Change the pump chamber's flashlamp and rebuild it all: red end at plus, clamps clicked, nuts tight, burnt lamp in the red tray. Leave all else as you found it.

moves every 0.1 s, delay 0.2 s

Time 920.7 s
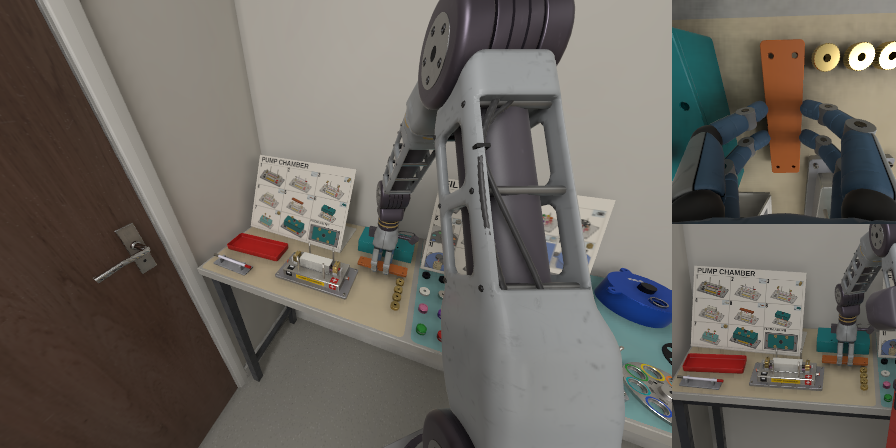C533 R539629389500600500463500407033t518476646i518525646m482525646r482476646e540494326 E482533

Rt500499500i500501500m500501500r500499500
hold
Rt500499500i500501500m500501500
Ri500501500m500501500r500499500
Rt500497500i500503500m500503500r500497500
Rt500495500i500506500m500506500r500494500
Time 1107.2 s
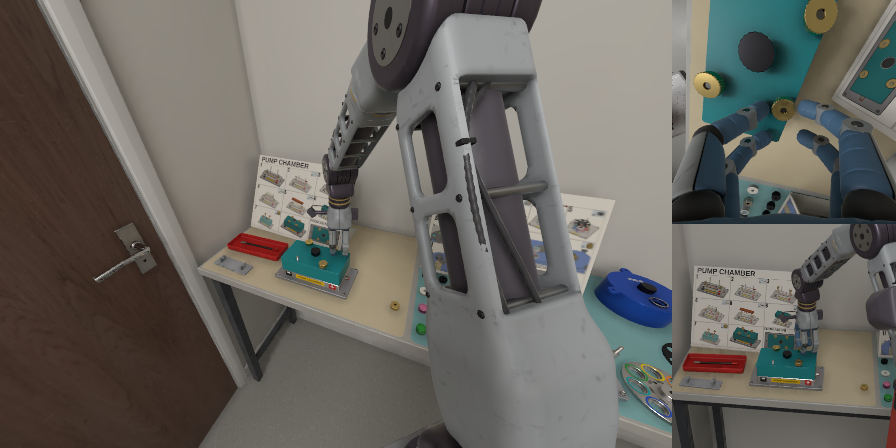C533 R503610389500600500502500600029t518477646i518522647m482522646r482478646e524489317 E482533

R493500506500441499500
R492500504500441500500t500502500i500497500m500498500r500502500
R492500503500442500500t500504500i500495500m500495500r500504500
R492500502500442500500
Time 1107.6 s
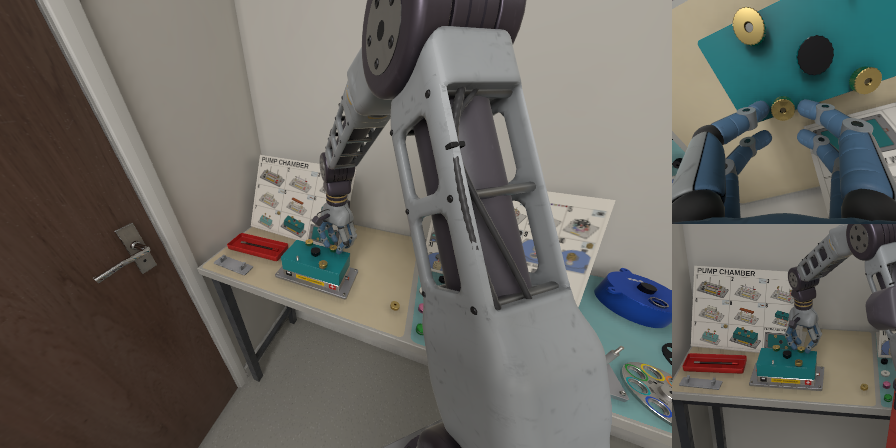C533 R502610392500600500425500566029t518477646i518522647m482523646r482478646e523491320 E482533

R491500499500442500500t500504500i500496500m500495500r500504500
R493500498500451500500t500501500i500497499m500498499r500502500
R496500499500474500500t500507497i500487495m500489496r500510496
R500500500500502500500t500514494i500479491m500482492r500518492
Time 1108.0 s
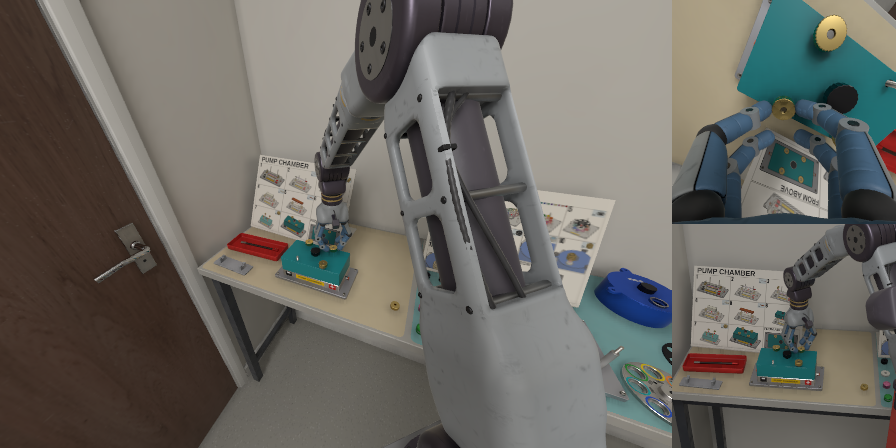C533 R498610393500600500404500473023t518481646i518519647m482518646r482481646e521492320 E482533

R505500501500531500500t500516493i500475489m500480491r500520491
R508500502500550500500t500517493i500475489m500486493
R509499500500557500500m500489495
R509499498500558500500
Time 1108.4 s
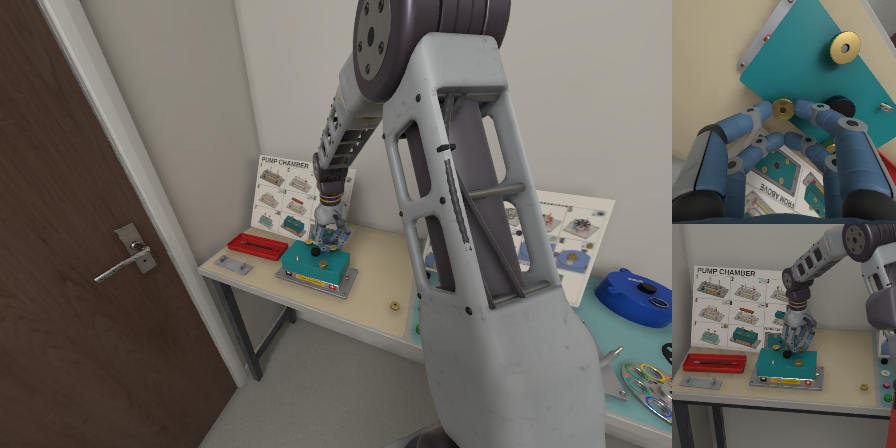C533 R498611393500600500404500471020t518482646i518517646m482505641r482494641e521492320 E482533

R509500496500558500500
R508499495500557500500
R506499493500557500500
R504500492500557501500
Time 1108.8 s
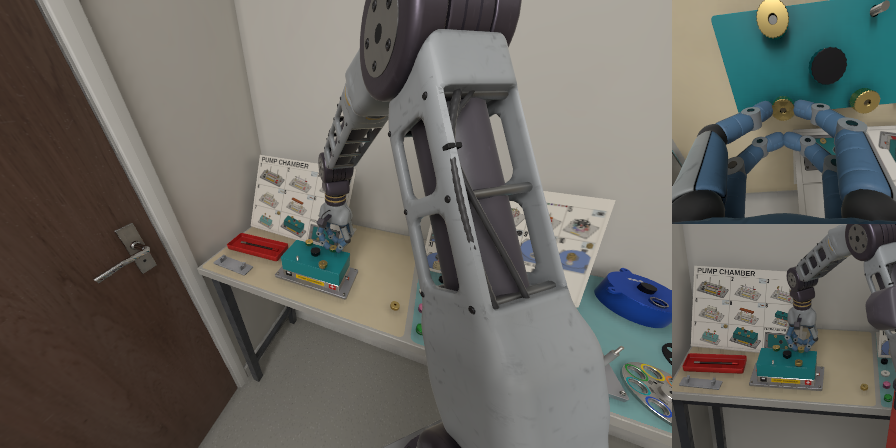C533 R501611393500600500416500554019t518482646i518517646m482505641r482494641e523491320 E482533

R502500491500558501500
R501499491500558500500
R499499491500557500500
R496499492500557500500
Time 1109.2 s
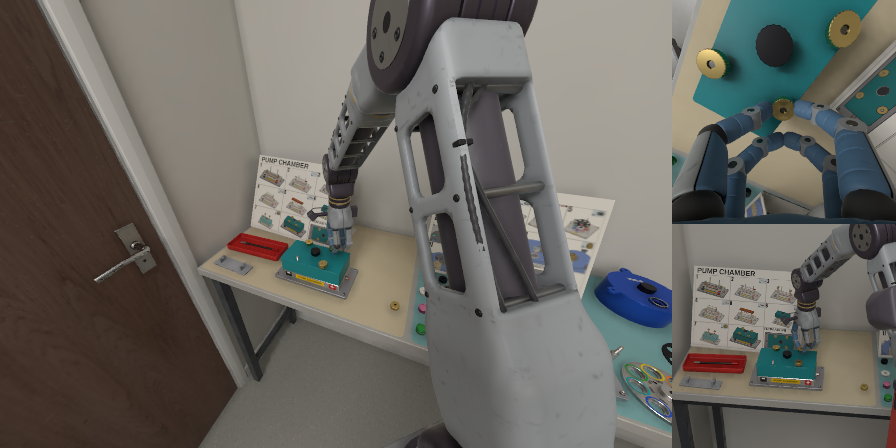C533 R503611390500600500486500599019t518482646i518517646m482505641r482494641e524490318 E482533

R495499493500558501500
R494499494500558501500
R492499495500557500500
R493500497500549500500t500510496i500484494m500493497r500507497
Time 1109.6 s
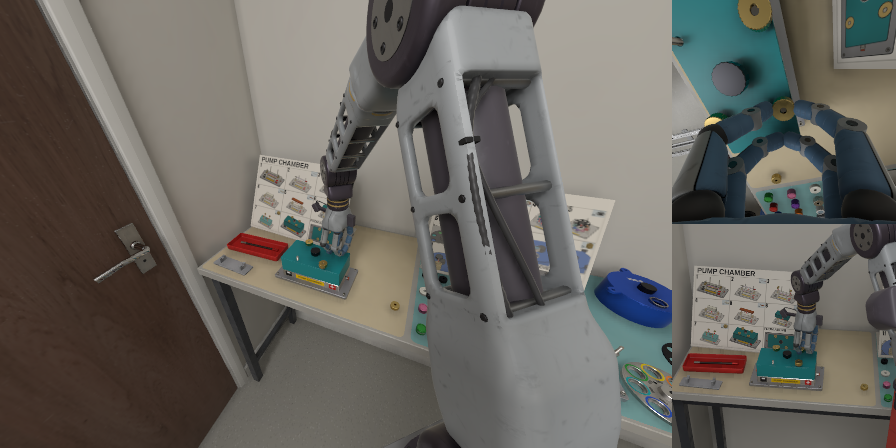C533 R503611386500600500557500582019t518482646i518517646m482505641r482494641e524488315 E482533

R496500497500530500500t500501500i500497500m500499500r500501500
R498500498500512500500t500499500i500501500m500501500r500499500
hold
Rt500499499i500500499m500501499r500499499
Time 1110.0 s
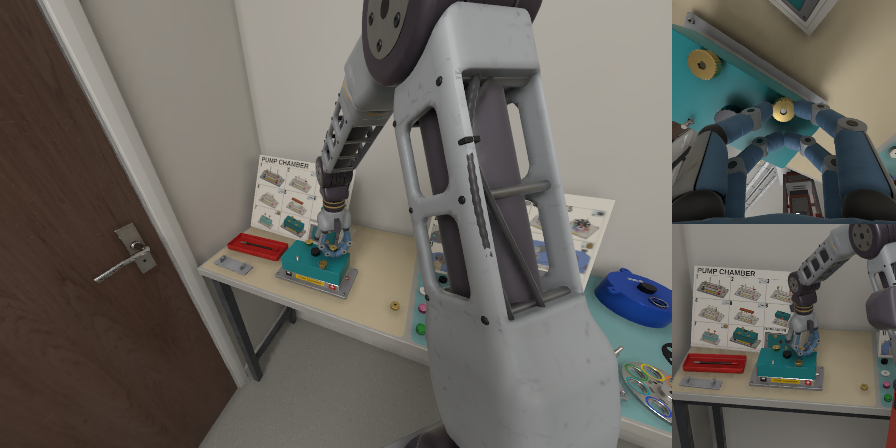C533 R500611385500600500598500517020t518482646i518518647m482506642r482493642e523488315 E482533

Rt500499500m500501500r500499500
Rt500496500i500502499m500503500r500497500
Rt500497500
R500494500t500497500i500503500
R501485500m500507502r500493502
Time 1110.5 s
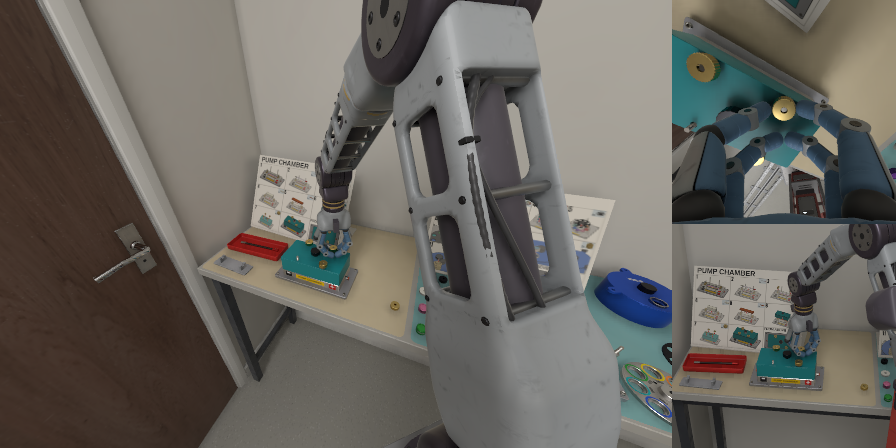C533 R500611384500600500599500515027t518478646i518521646m482508642r482490642e523488315 E482533

R503480498500496500500m500511503r500490503
R507484496500489500500t501500501m500511504r500490504
R512490492500479500500m500508503r500493503
R518496489500469500500m500505502r500495502
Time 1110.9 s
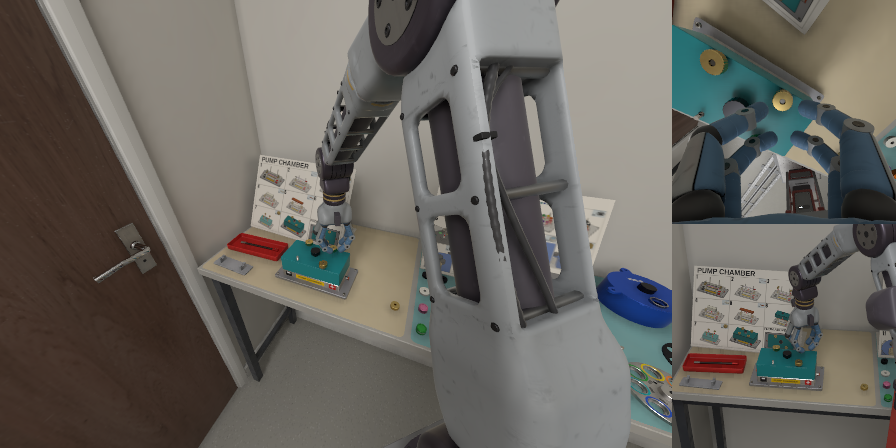C533 R500604384500600500598500520031t518477646i518523646m482517644r482483644e524486312 E482533

R523499485500461500500i500501500
R527500483500454500500t500499500m500502500
R529500481500450499500
R530500480500448499500
